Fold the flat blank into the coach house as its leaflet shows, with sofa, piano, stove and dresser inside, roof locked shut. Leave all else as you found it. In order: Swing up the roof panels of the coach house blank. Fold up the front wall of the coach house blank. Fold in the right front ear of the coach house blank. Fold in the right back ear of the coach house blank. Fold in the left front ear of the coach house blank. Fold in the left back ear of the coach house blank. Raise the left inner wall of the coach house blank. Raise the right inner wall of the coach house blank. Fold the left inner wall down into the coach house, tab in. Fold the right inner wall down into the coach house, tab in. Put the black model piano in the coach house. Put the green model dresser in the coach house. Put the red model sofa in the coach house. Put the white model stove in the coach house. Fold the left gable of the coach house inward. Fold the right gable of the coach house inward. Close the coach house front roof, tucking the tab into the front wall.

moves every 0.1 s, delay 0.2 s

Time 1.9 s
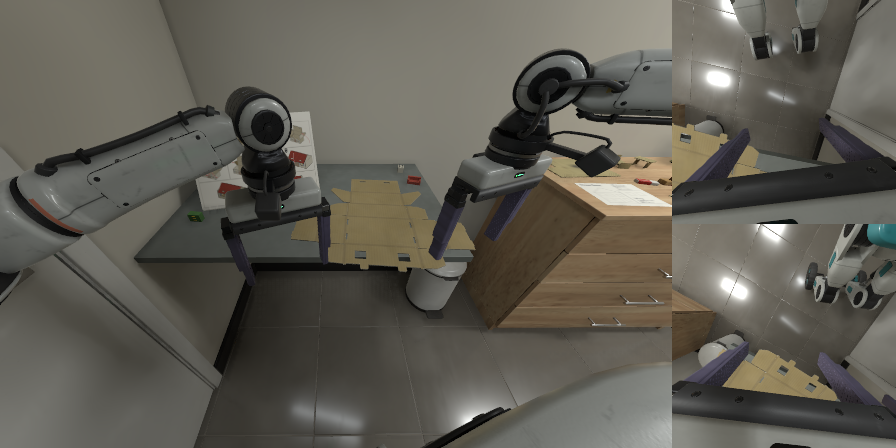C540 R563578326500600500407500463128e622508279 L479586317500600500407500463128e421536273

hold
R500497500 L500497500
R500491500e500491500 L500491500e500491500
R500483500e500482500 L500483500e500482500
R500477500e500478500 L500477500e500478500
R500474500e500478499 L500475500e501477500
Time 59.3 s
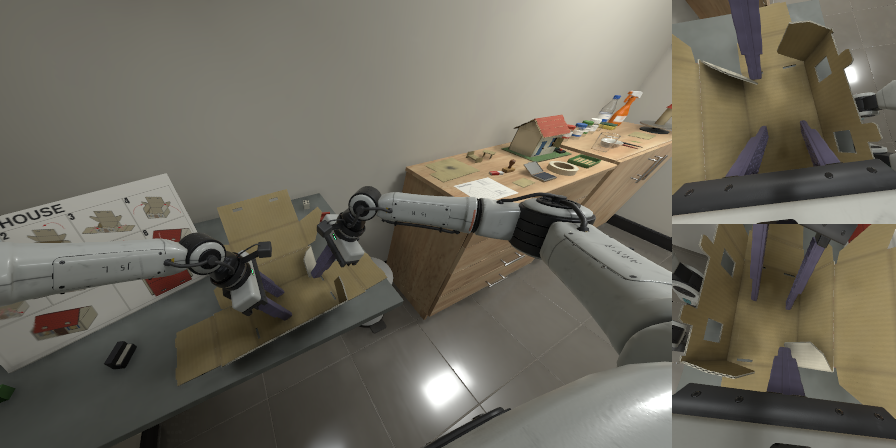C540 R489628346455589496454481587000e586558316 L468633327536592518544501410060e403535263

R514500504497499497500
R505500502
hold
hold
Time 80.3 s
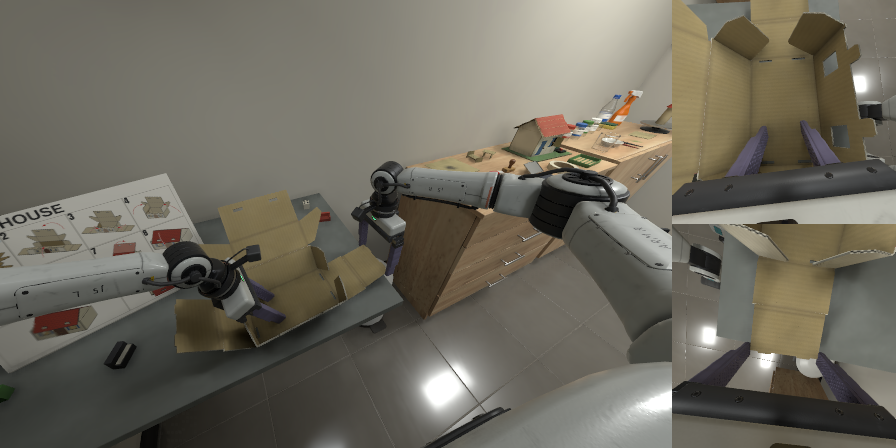C540 R530627362500600500450500587121e588548317 L463633324533591524558500418060e395540257

R480464490
R474466487
R470469484
R465474482
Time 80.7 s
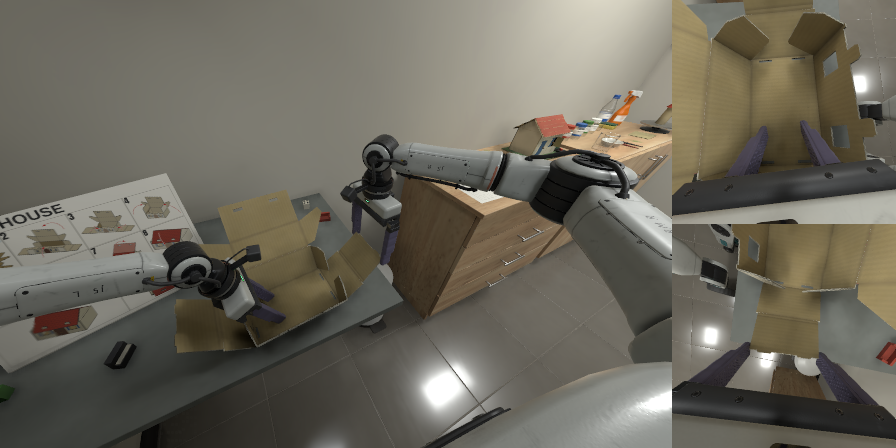C540 R523611358501600500450500587121e587542318 L463633324533591524558500418060e395540258

R463480481e478489506
R461486479e475491506
R460492479e473493505
R462498480
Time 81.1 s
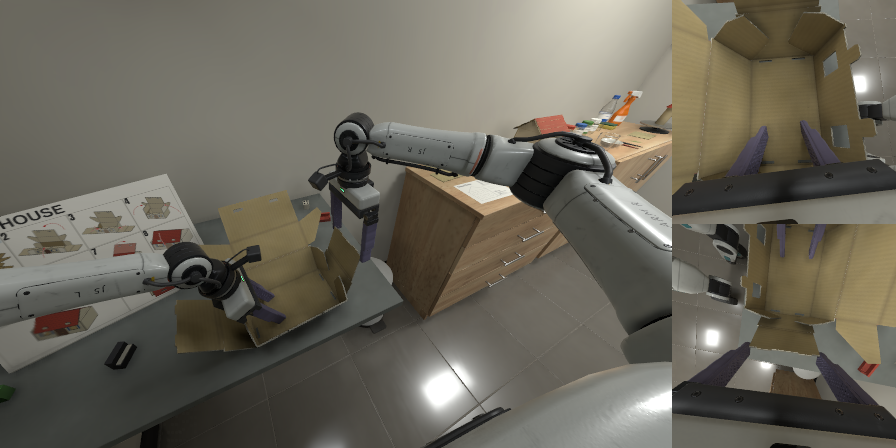C540 R508601349501600500450500587121e578538321 L463634324533591524558500418060e395540258

R466502482
R472504486
R478505489
R485503493
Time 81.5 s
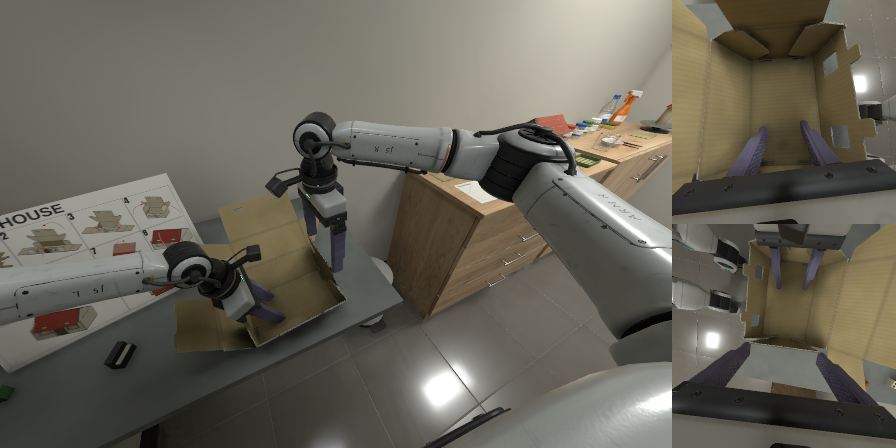C540 R492599340501600500450500587121e566535322 L463633324533591524558500418060e395540257

R491501497499500501510
hold
R499497501
R502495503
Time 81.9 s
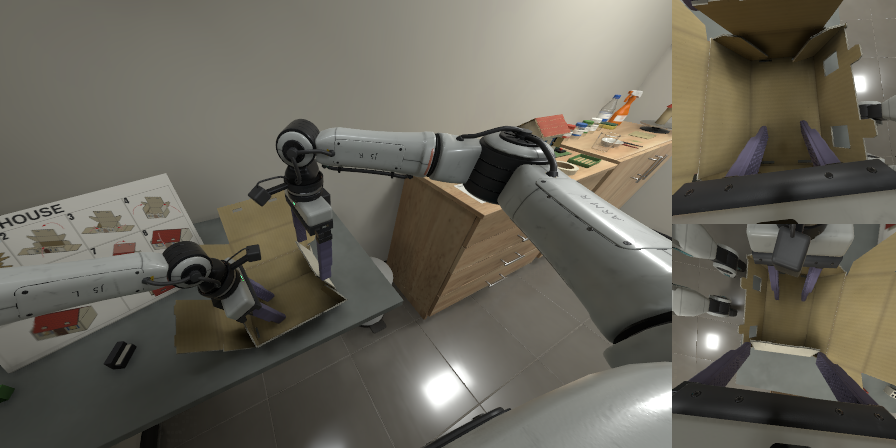C540 R487601338501600500450500587121e560536323 L463633324533591524558500418060e395540257

R504492504
R506491504
R505491504500500500500
R502494503
